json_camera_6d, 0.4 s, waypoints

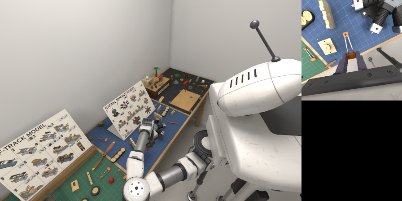R -10 301 971, 3 76 65, 80 -41 44, 26. Base. Camera 965, -3 -76 -65
{"arm": {"position": [-0.010, 0.301, 0.971], "rotation": [-0.603, -0.506, 0.616, 0.797, -0.414, 0.440], "gripper": 0.026}, "base": [0.000, 0.000, 0.000]}

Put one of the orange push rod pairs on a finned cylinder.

{"arm": {"position": [0.015, 0.230, 1.019], "rotation": [-0.103, -0.644, 0.758, 0.994, -0.097, 0.053], "gripper": 0.020}, "base": [0.000, 0.000, 0.000]}
